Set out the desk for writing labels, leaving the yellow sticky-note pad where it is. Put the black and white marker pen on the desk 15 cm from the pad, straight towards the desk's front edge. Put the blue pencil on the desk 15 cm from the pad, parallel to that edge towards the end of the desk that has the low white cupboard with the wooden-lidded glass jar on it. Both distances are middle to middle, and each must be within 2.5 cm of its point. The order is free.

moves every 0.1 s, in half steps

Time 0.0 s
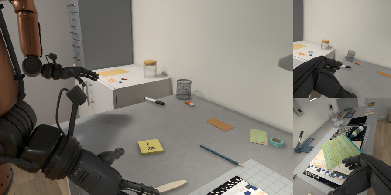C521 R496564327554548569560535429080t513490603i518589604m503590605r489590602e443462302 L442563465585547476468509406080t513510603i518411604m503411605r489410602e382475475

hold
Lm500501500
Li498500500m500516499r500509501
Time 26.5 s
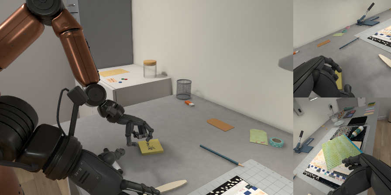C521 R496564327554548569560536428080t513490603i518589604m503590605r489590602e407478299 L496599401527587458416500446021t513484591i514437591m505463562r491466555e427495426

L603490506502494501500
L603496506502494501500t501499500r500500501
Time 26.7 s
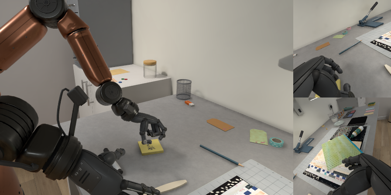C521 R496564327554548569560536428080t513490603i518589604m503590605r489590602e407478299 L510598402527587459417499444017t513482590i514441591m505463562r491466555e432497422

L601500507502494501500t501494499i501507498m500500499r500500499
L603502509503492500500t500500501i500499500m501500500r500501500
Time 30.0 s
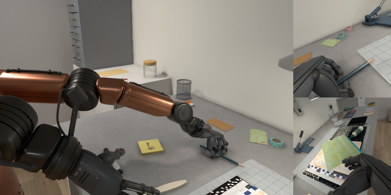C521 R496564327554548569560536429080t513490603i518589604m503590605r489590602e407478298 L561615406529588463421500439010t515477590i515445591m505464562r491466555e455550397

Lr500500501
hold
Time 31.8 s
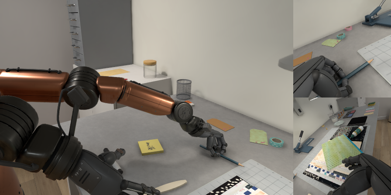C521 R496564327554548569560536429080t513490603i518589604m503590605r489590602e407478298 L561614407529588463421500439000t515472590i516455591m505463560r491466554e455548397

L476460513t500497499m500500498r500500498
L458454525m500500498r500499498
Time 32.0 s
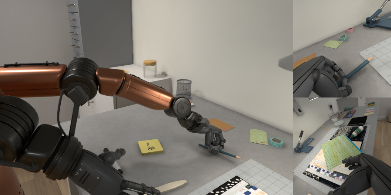C521 R496564327554548569560536429080t513490603i518589604m503590605r489590602e407478299 L559610408529588463421500439000t515472590i516456591m505463559r491466552e455540397

L436458538t500498500
L418466543i500502499
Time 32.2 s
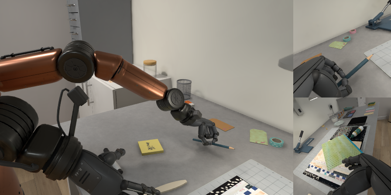C521 R496564327554548569560536429080t513490603i518589604m503590605r489590602e407478298 L555606411529588463421500439000t515471590i516455591m505463558r491466551e453527401

L409476548
L408484550t500498499
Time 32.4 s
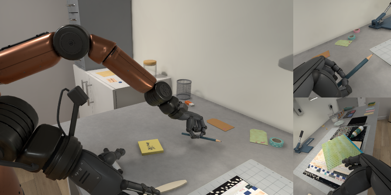C521 R496564327554548569560536429080t513490603i518589604m503590605r489590602e407478298 L543602417529588463421500439000t515471590i516455591m505463557r491465551e447516412

L406490552
L405494550
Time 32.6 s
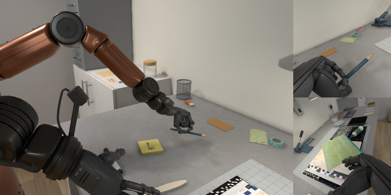C521 R496564327554548569560536429080t513490603i518589604m503590605r489590602e407478298 L533601423529588463421500439000t515471590i516455591m505463557r491465551e440510424

L408496550
L408500550t500497499i500503499
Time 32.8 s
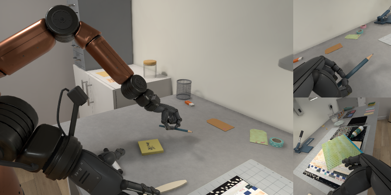C521 R496564327554548569560536429080t513490603i518589604m503590605r489590602e407478298 L522600429529588463421500439000t515471590i516455591m505463557r491465551e433507435

L408506550m500500499
L409510551r500500499
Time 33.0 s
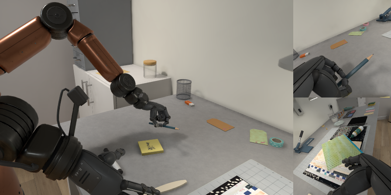C521 R496564327554548569560536429080t513490603i518589604m503590605r489590602e407478298 L512601434529588463421500439000t515471590i516456592m505463557r491465551e425506443

L411514553502500501500
L411518553
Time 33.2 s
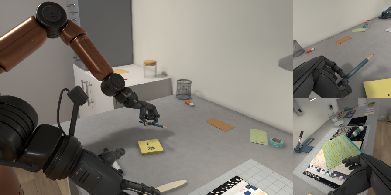C521 R496564327554548569560536429080t513490603i518589604m503590605r489590602e407478298 L502602440529588463421500439000t515471590i516456592m505463557r491465550e418505449

L414524548
L423528545
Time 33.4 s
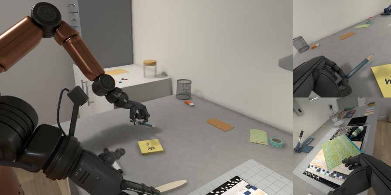C521 R496564327554548569560536429080t513490603i518589604m503590605r489590602e407478298 L493604445529588463421500439000t515471590i516456592m505463557r491465550e410506455

L439532535
L459532523
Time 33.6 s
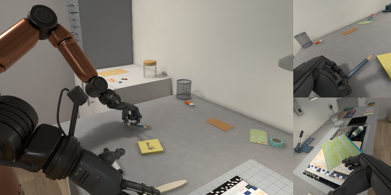C521 R496564327554548569560536429080t513490603i518589604m503590605r489590602e407478298 L486608449529588463421500439000t515471590i516456592m505463557r491465550e405508459

L478528513
L490520505
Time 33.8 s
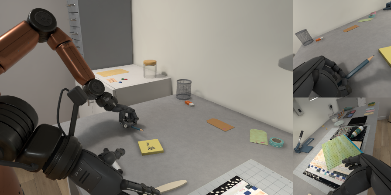C521 R496564327554548569560536429080t513490603i518589604m503590605r489590602e407478298 L483611450529588463421500439000t515471590i516456592m505463557r491465550e403510461

hold
hold
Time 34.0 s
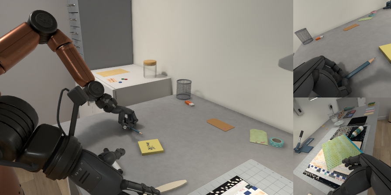C521 R496564327554548569560536429080t513490603i518589604m503590605r489590602e407478298 L483612450529588463421500439000t514471590i516456592m505463557r491465550e403511462

hold
L500500500
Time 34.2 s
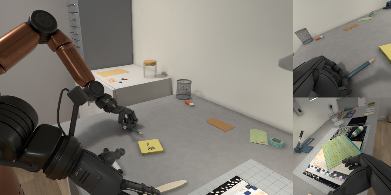C521 R496564327554548569560536429080t513490603i518589604m503590605r489590602e407478299 L483612450529588463421500439000t514471590i516456592m505463557r491465550e403511462

L499504502
L497508500
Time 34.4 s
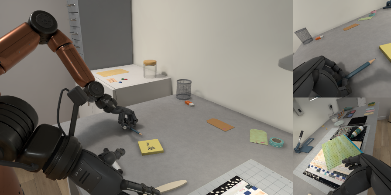C521 R496564327554548569560536429080t513490603i518589604m503590605r489590602e407478299 L483613451529588463421500439000t514471590i516456592m505463557r491465550e403512462

L497508500
L499508502
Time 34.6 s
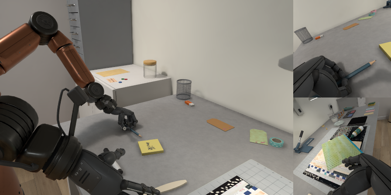C521 R496564327554548569560536429080t513490603i518589604m503590605r489590602e407478298 L482614451529588463421500439000t514471590i516456592m505463557r491465550e403513463

L500508500
L500510500
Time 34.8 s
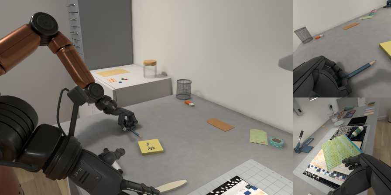C521 R496564327554548569560536429080t513490603i518589604m503590605r489590602e407478298 L483614451529588463421500439000t515471590i516456591m505463557r491465550e403513463

L500498500
hold
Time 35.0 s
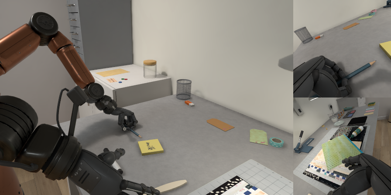C521 R496564327554548569560536429080t513490603i518589604m503590605r489590602e407478298 L483614451529588463421500439000t515471590i516456592m505463557r491465550e403513463

hold
hold
hold
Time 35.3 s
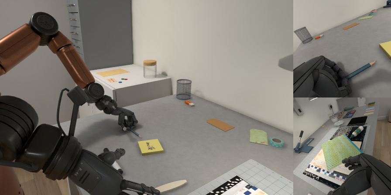C521 R496564327554548569560536429080t513490603i518589604m503590605r489590602e407478299 L483614451529588463421500439000t514471590i516456592m505463557r491465550e403513463

hold
Lt500498499i500502499
Lt500499500i500501500
Lt500502500i500498500
Lt500504500i499496500
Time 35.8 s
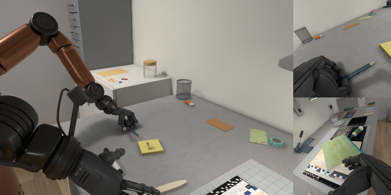C521 R496564327554548569560536429080t513490603i518589604m503590605r489590602e407478298 L483614451529588463421500439000t514472590i516455592m505463557r491465550e403513463

Lt500507500i499491500m500500501r500500501
Lt499509500i498487500m500500502r500501503
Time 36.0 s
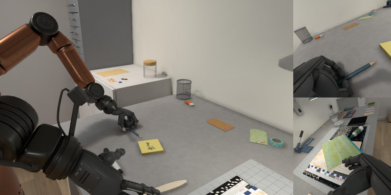C521 R496564327554548569560536429080t513490603i518589604m503590605r489590602e407478298 L483614451529588463421500439007t514476590i515449592m505463557r491465551e403513463

Lt500505501r500501504
Lt500502500m500500504
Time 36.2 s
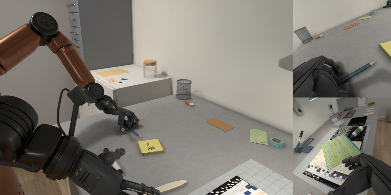C521 R496564327554548569560536429080t513490603i518589604m503590605r489590602e407478298 L483614451529588463421500439014t514480590i514443592m505463558r491466553e403513463

Li500498500m500500504r500500502
Lr500500502
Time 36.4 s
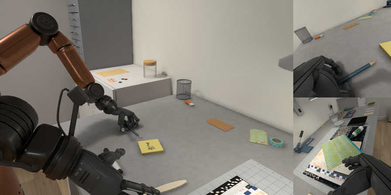C521 R496564327554548569560536429080t513490603i518589604m503590605r489590602e407478298 L483614451529588463421500439015t514480590i514441592m505464561r491466554e403513463

L498498499
L498488499
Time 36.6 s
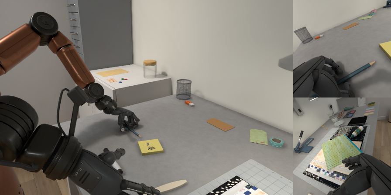C521 R496564327554548569560536429080t513490603i518589604m503590605r489590602e407478298 L482614451529588463421500439015t514480590i514441592m505463562r491466555e403513463

L498476499498500499500
L496462499494500498500
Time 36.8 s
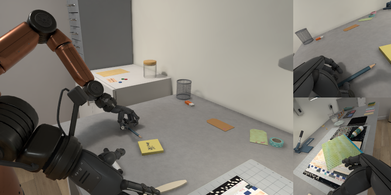C521 R496564327554548569560536429080t513490603i518589604m503590605r489590602e407478298 L483612450529588462421500439015t514480590i514441592m505463562r491466556e402511462

L490450499488500492500
L481440494480502486500
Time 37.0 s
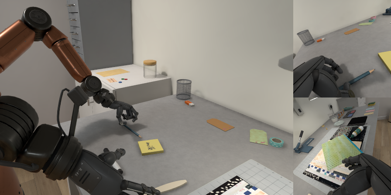C521 R496564327554548569560536429080t513490603i518589604m503590605r489590602e407478298 L481605450532584457421499439015t514480590i514441592m505463562r491466556e398509462

L474436491477502483500
L468442488477500483500
